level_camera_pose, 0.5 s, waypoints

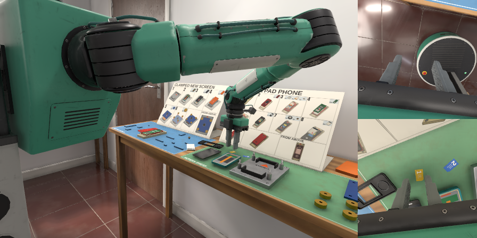R 229 274 795, 0 100 0, 55 0 -83, 27. L -368 217 966, 0 100 -1, 70 0 -72, 56. Base. Camera 305, 1 21 98, 100 -3 0
R557569449500600500555500417027 L408554491500600499570500428056 B500500500

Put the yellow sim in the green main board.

R557571449500600499550500414027
